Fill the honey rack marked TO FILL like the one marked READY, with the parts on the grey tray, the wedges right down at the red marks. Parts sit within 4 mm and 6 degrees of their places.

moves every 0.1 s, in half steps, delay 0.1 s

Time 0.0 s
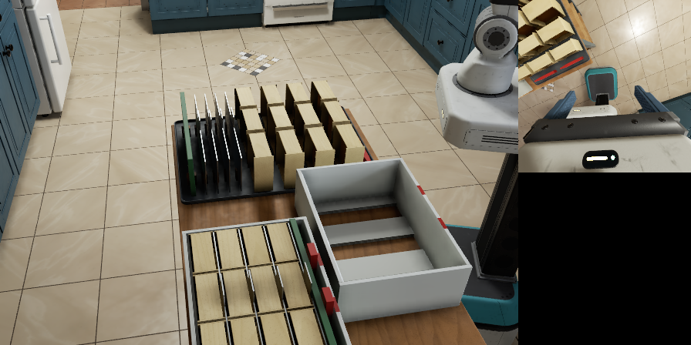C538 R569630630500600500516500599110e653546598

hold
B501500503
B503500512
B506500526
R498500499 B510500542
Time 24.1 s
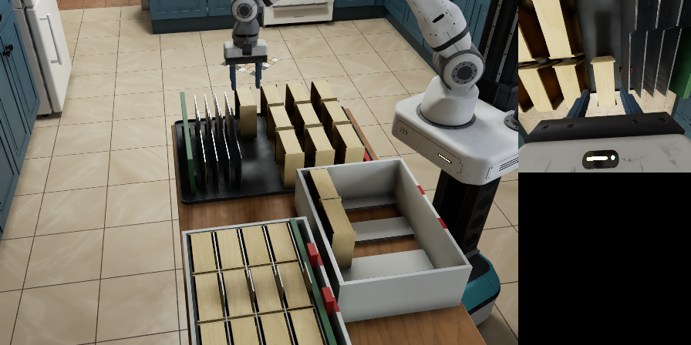C538 R487683583500600499402500482056e570583584

hold
R500518500
R498536499
R498544499
R498540499500500500477
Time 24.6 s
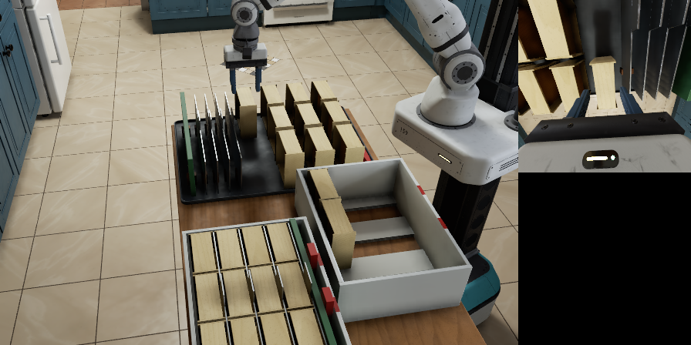C538 R486687583500600499402500482056e569584584

R500526500
R500512500
hold
R500500500
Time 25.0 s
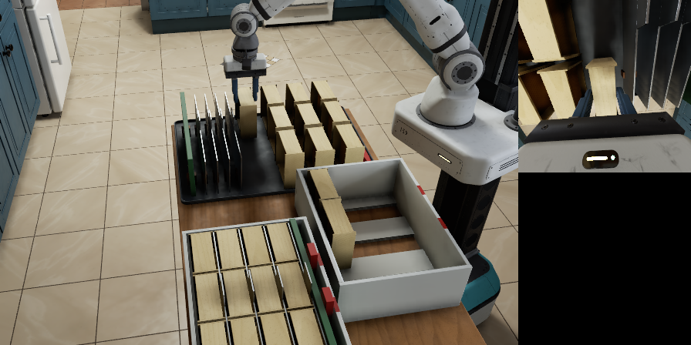C538 R486693582500600500402500482039e566586584

hold
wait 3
R500480500
R500456500
R500424500
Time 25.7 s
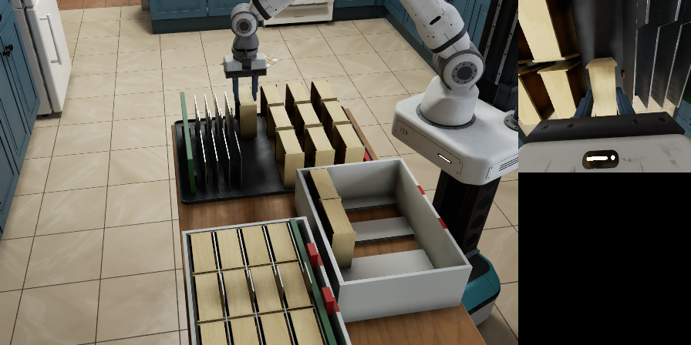C538 R486692582500600499402500482039e567585584

R503402499
R502394497
R505400487501500498500
R513418461
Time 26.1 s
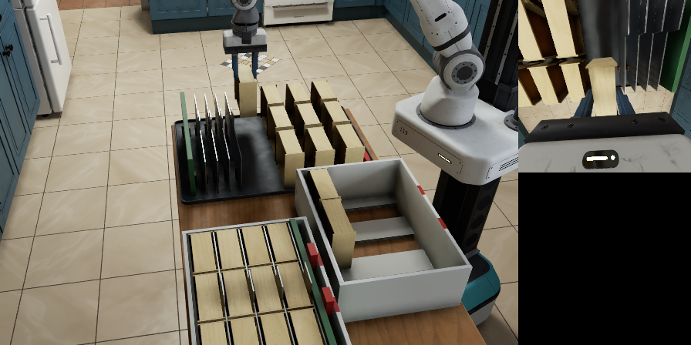C538 R486673582499600499402499482039e574580584

R524438435
R532460414
R536478403
R537492397
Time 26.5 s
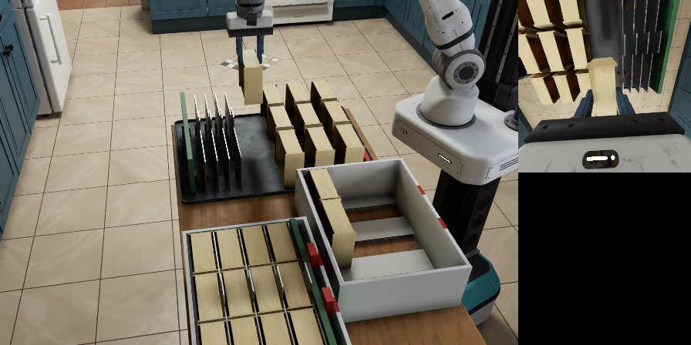C538 R491658570500600500402500482039e581576580

R537498397
R537502397
R537502397
R537502397
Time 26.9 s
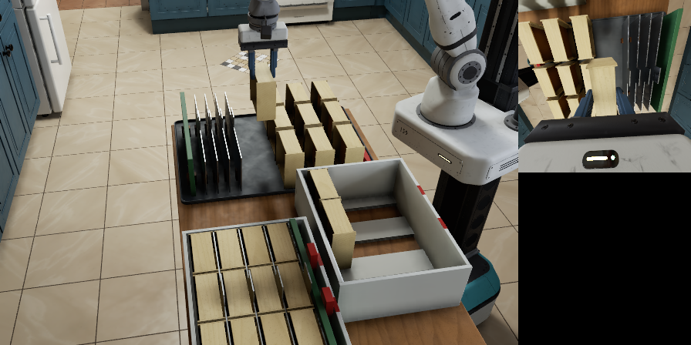C538 R499658547500600501402500482039e586574572

R537502397497500501500
R537502397
R537502397
R537502397
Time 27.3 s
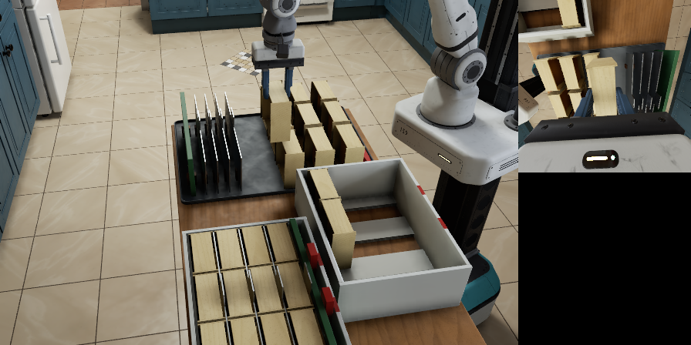C538 R508658525500600500402500482039e589574565

R536502398
R537502397
R535502396
R537502397
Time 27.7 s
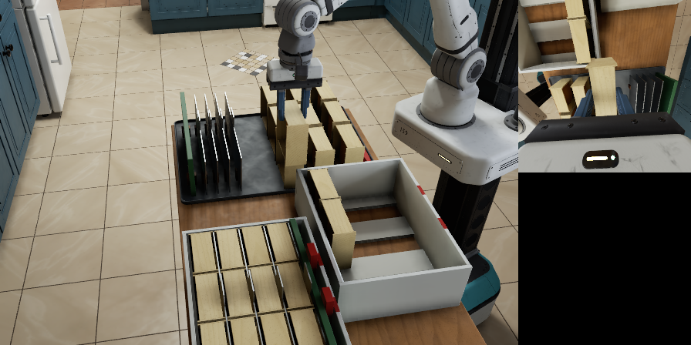C538 R516659502500600500402500483039e589576556

R537502397
R537502397
R536502398
R536502398
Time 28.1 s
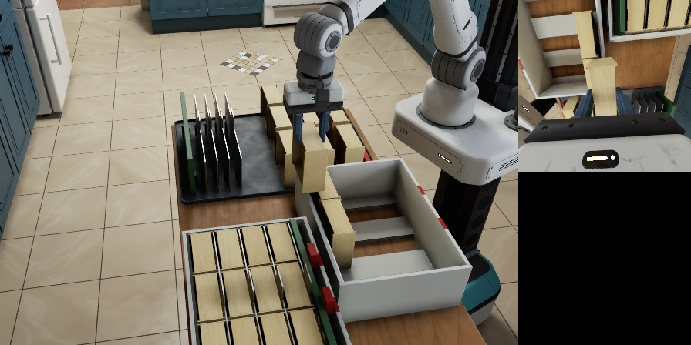C538 R525659479500600500402500483039e589581544

R537502397
R537502397
R537502397
R537502397
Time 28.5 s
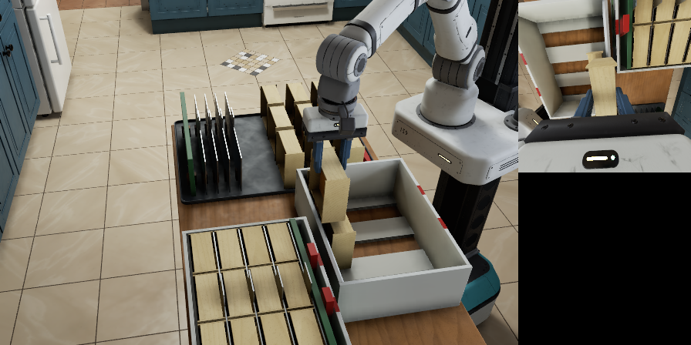C538 R533660457500600500402500482039e589589531

R536502398
R532502414
R524502435
R515500462
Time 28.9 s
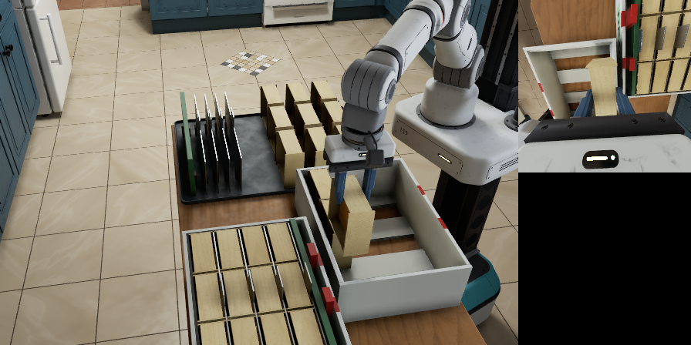C538 R541660436500600500402500482039e588602517

R506500482
hold
R500498500
hold
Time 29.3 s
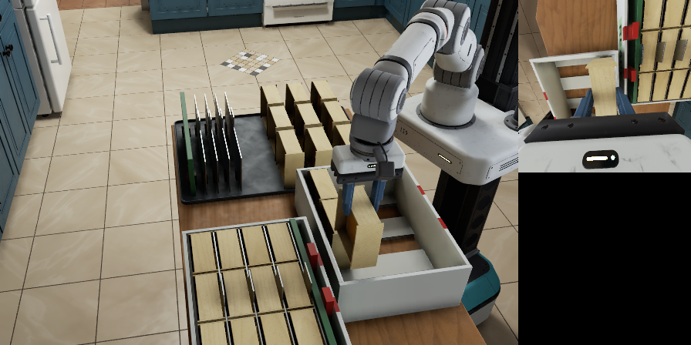C538 R543661431500600500402500482039e588607512

hold
hold
R502516501
R502534501499500502500
R502548501
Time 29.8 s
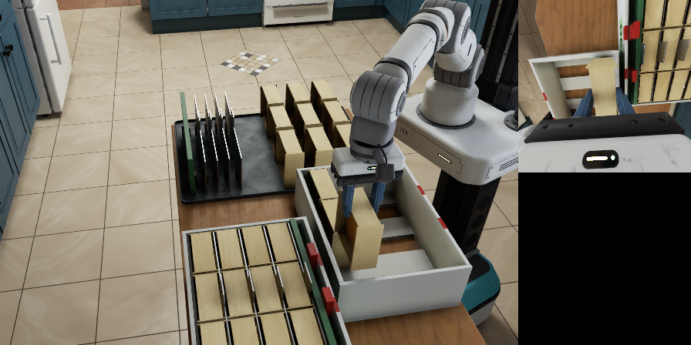C538 R543663431500600500402500482039e588607512

R502554501
R500572500
R500588500
R500590500
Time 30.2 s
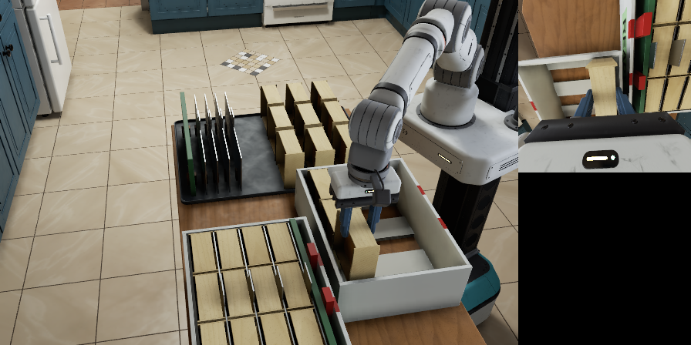C538 R543677431499600500402499482039e589607513

R500576500
R500550500
R500526500500500500510
R499510502500500500506
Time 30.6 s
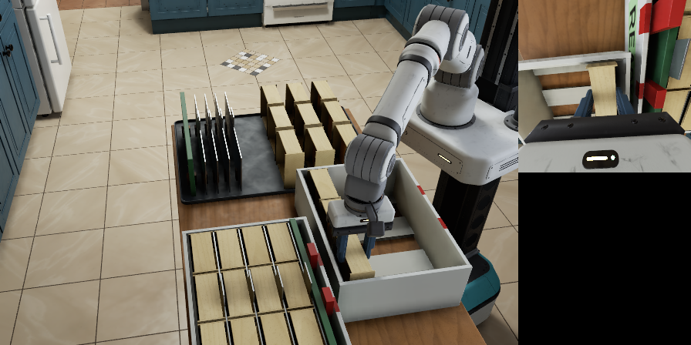C538 R543691431499600500402499482039e587610511

hold
R500500500
hold
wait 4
R502482501
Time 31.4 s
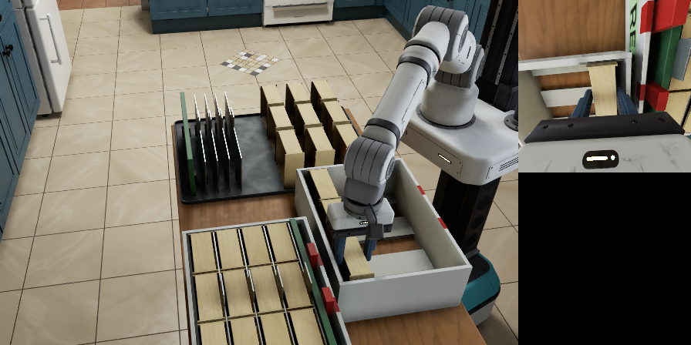C538 R543692431499600500402499482045e587610510

R501462503500500500473
R498454508
R491462516
R478476542
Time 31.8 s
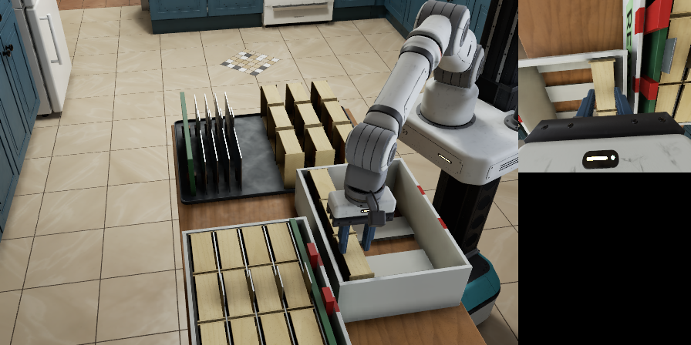C538 R543685432499600499402499482030e588608512

R463488571
R455494589
R452496595
R452496595
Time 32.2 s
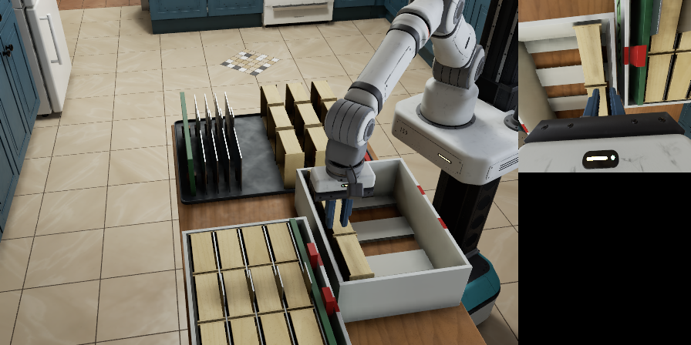C538 R534683447499600499402499483018e586600520

R451496596
R451496596
R449496595
R450496594
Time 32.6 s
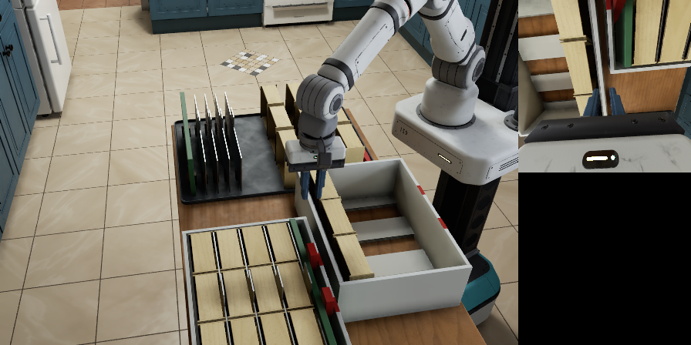C538 R523682468499600499402499482018e583592532

R452496595
R452498595502500501500
R452496595
R450496594
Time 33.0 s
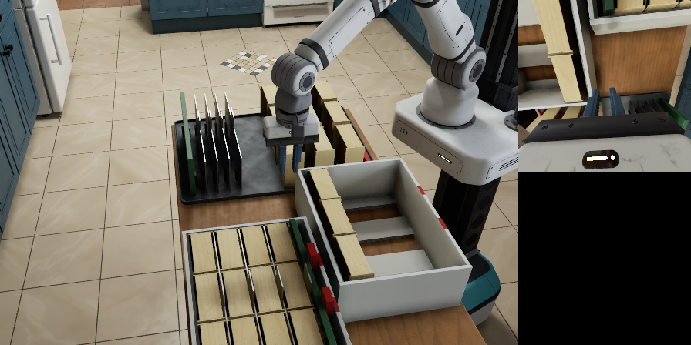C538 R512681488499600499402499482018e580587543

R451496596
R451496596
R452496595
R450496594501500503500
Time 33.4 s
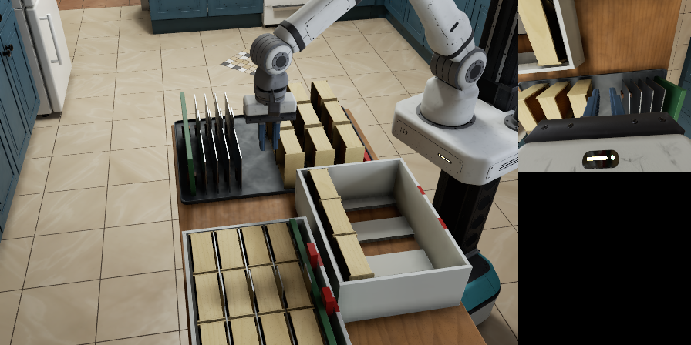C538 R501680509499600499402499482018e576585552

R450498594
R452496595
R450496594
R450496594
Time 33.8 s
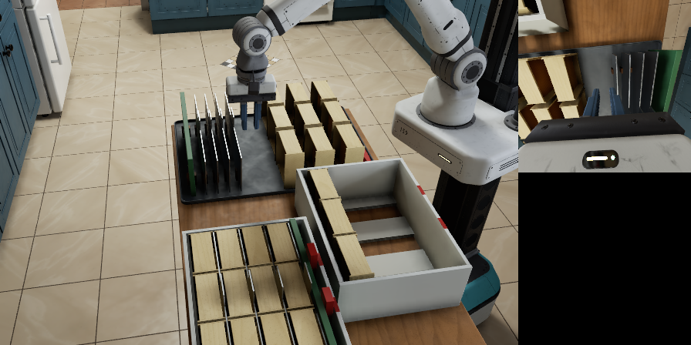C538 R490680529498600499402498482018e572585561

R453498593
R461498579
R470498559
R483498534
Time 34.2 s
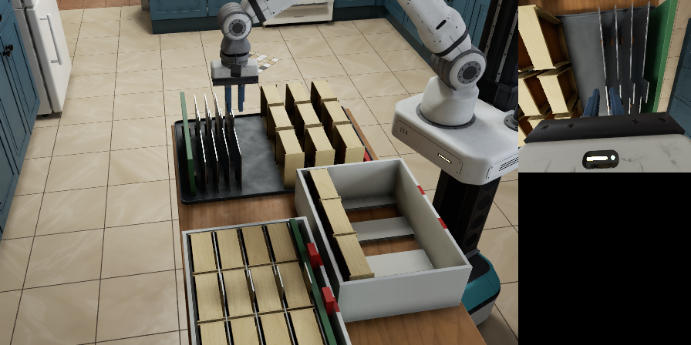C538 R480679547498600499402498482018e567587569

R492498514
R498498503
hold
R500500500
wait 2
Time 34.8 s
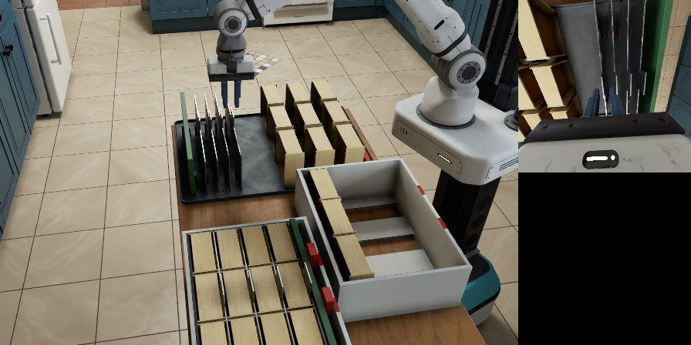C538 R478679551498600499402498482018e565588571

R503516499
R506532501501500503500
R504540500
R502538501500500500482
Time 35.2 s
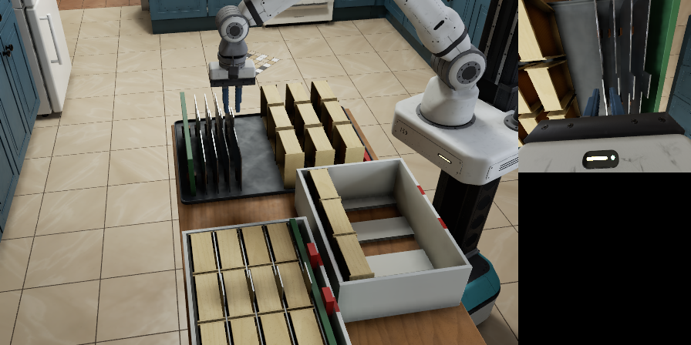C538 R479684551497600500402497482018e565588570

R500526500
R500514500
hold
hold
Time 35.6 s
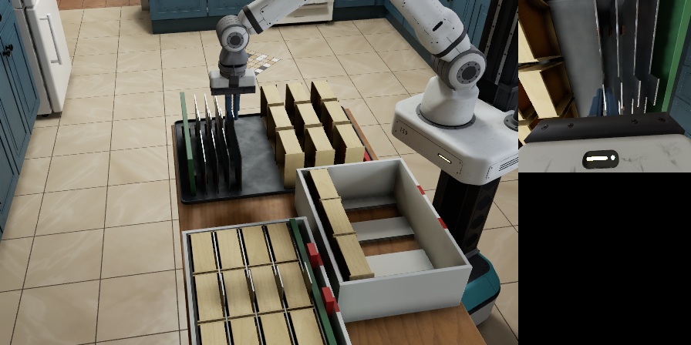C538 R479688551497600500402497482002e563590570

hold
hold
hold
R500480500
R500454500
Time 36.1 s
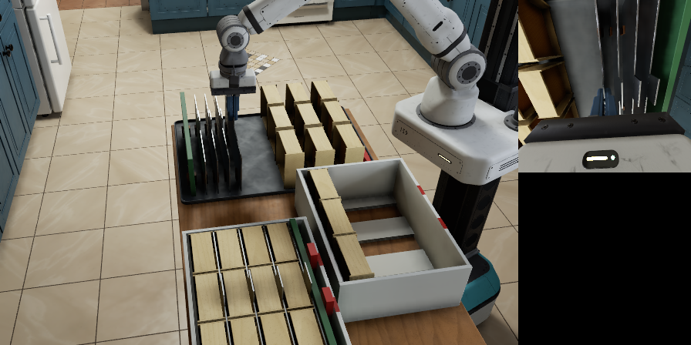C538 R479688551497600500402497482002e563590570

R502422501
R502402501
R502396497
R509402489
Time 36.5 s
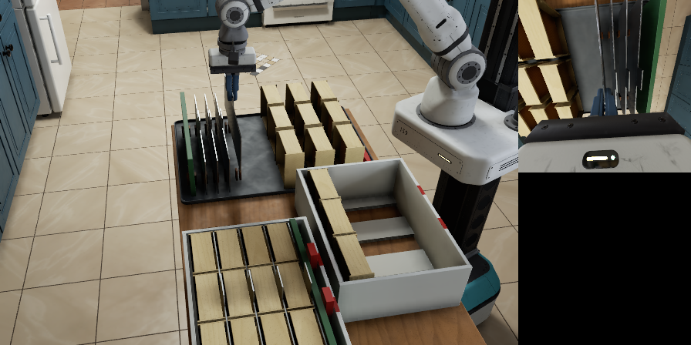C538 R479671551497600500402497482002e568586571

R525420466
R540438443
R553462425
R561478415
